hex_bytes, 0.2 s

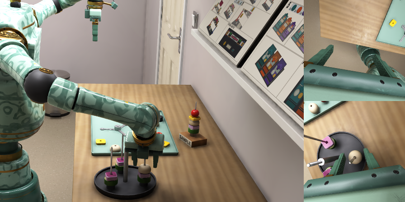R 17 685 1347, 6 89 46, 99 0 -12, 51. L -226 468 2125, 0 100 0, 12 0 -99, 110. Base. Camera 771, 2 34 94, 100 -5 0

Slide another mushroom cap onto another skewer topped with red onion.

9F47EA7A080080080089E800800800800800800000800800800
